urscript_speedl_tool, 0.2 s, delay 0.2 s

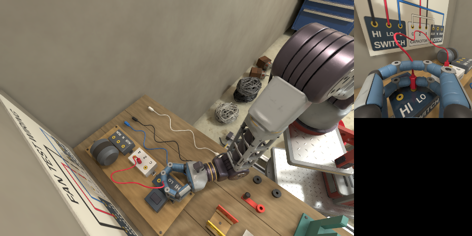R -79 567 156, -97 0 -23, -23 0 97, 0, tips 19 -6 129, 18 4 129, -18 12 129, -18 -12 129. Base. Camera 655, -4 80 60, 100 5 0

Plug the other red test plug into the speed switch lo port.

speedl(in_tool([-0.021, 0.000, -0.001, 0.00, 0.00, 0.00]), a=5)
rq_move(255)
set_thumb([-0.004, -0.019, 0.018])
set_index([0.000, 0.026, 0.028])
set_middle([0.000, 0.033, 0.028])
set_ring([0.000, -0.031, 0.032])
set_base([0.000, 0.000, 0.00])
